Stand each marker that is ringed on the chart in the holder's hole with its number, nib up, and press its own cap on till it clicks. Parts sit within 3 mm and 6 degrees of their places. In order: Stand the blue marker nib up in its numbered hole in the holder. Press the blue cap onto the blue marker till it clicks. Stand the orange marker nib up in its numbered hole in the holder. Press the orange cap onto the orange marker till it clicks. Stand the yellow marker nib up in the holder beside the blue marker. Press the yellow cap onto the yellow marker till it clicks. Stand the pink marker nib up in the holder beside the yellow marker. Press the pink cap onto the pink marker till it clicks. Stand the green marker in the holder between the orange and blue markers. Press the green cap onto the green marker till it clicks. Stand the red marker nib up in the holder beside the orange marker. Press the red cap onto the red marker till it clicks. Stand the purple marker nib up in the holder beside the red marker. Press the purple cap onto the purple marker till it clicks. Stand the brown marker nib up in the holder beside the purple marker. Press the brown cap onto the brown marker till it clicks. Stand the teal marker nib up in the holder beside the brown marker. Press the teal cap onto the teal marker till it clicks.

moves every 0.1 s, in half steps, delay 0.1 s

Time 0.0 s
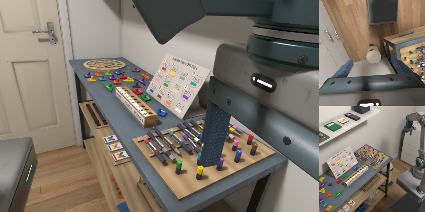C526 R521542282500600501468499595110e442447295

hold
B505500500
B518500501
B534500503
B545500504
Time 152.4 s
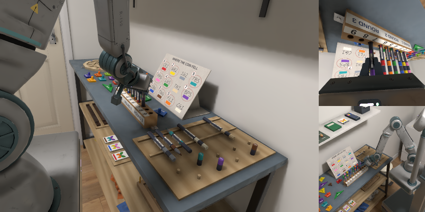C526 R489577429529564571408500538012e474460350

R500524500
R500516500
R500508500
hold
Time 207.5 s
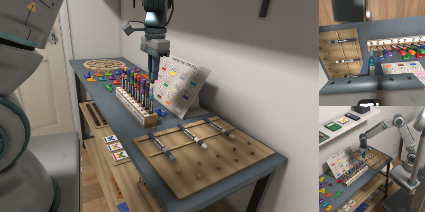C526 R496557415499600501450499587013e476456340

hold
hold
R500510500
R500520500498500501500
R500524500
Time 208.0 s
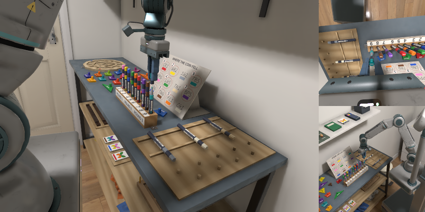C526 R496559415499600500450499587013e477457341

R500524500
R499526498
R502528499
R501528502
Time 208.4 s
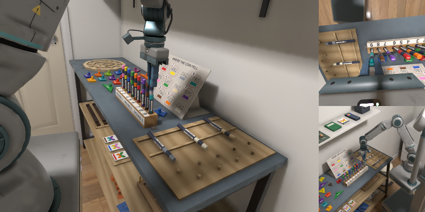C526 R496564415499600500450499587013e478459343

R500524500
R499518498
R499514498
hold
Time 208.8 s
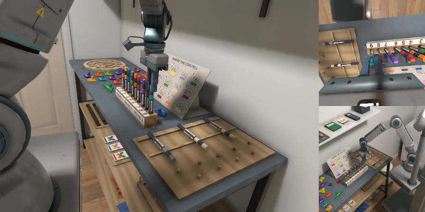C526 R496567415499600501450499587013e479459344

R500510500
R500498500
R499484498
R500482500
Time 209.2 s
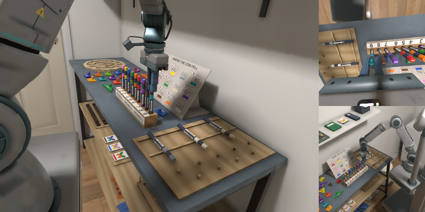C526 R496566415499600500450500587013e479459344

hold
R500500500501500502500
hold
hold
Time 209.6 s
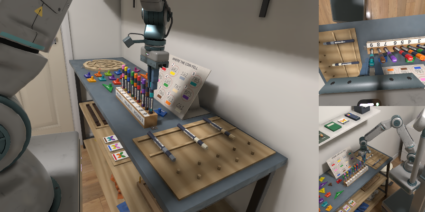C526 R496565415499600500450499587013e479459343

R498506501
R498514501
R500512500
R498506501500498500510
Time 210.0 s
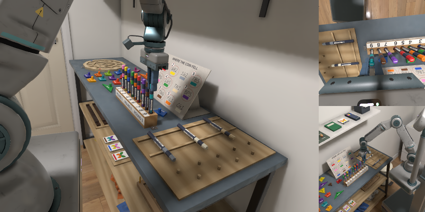C526 R496567415499600500450499587013e479459344

R498502501500498500508
R500498500
R502488499
R501474497
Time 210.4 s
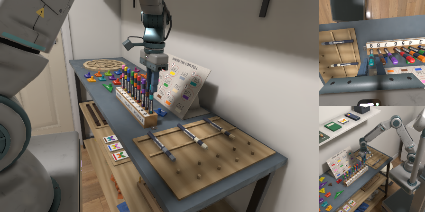C526 R496567416499600500449499586021e479459344

R499460498
R500454500
R502468499
hold
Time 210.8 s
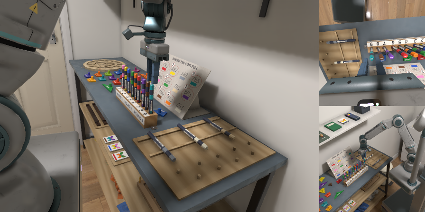C526 R496558415499600500449499586021e476457341

hold
hold
R492476496500502500539
R484450491
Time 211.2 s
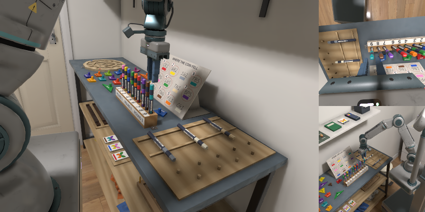C526 R496557415499600500450499586032e476456340

R464434477
R446436468
R439446464
R444460467
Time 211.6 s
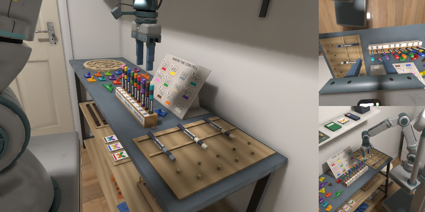C526 R486544409499600500450499587060e465450331

R466480480
R487494494
hold
R502500499
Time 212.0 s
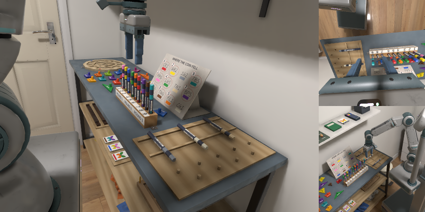C526 R481541407499600500450499587060e461448328

hold
hold
hold
hold
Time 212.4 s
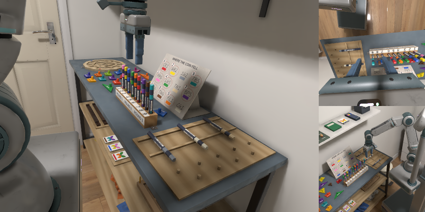C526 R481541407499600500450499587060e461448328

hold
hold
hold
hold
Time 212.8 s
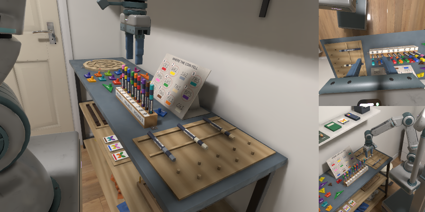C526 R481541407499600500450499587060e461448328

done
